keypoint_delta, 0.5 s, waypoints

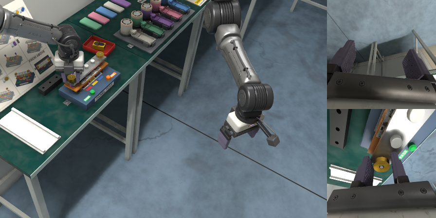R -229 913 921, 0 100 0, 99 0 11, 36. L 319 810 623, 0 100 0, -88 0 -48, 94. Base. Camera 1022, 9 75 66, 99 -12 0

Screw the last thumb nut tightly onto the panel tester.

R500500500522500496480500504
